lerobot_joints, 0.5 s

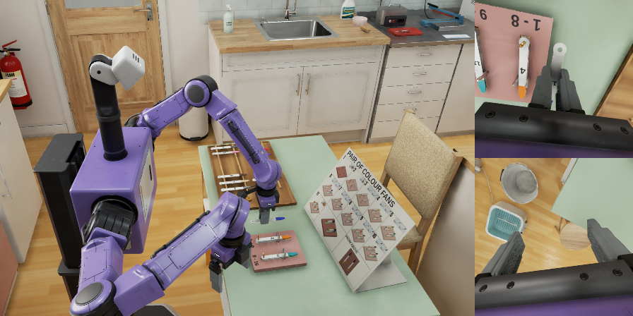R joints 152 78 48 125 -27 -123 129, 383 -317 1052, 0 0 -100, 68 74 0, 94. L joints 134 -5 23 94 -5 -51 55, 505 81 878, -1 1 -100, -15 99 1, 13. Torso joints 716. Base. Camera 372 -1056 1910, 3 83 -56, 100 -3 1
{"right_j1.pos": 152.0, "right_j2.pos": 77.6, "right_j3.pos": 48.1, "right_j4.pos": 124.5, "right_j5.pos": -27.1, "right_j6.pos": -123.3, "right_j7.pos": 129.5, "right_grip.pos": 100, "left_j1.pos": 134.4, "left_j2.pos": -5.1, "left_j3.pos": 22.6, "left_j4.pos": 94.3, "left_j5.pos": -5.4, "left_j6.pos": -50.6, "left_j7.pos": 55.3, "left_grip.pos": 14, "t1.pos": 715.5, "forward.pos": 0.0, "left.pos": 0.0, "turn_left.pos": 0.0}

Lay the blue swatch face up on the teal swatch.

{"right_j1.pos": 152.0, "right_j2.pos": 77.6, "right_j3.pos": 48.1, "right_j4.pos": 124.6, "right_j5.pos": -27.0, "right_j6.pos": -123.2, "right_j7.pos": 129.5, "right_grip.pos": 100, "left_j1.pos": 122.7, "left_j2.pos": -15.0, "left_j3.pos": 29.5, "left_j4.pos": 72.8, "left_j5.pos": -5.1, "left_j6.pos": -61.4, "left_j7.pos": 67.0, "left_grip.pos": 0, "t1.pos": 715.5, "forward.pos": 0.0, "left.pos": -0.1, "turn_left.pos": 0.0}
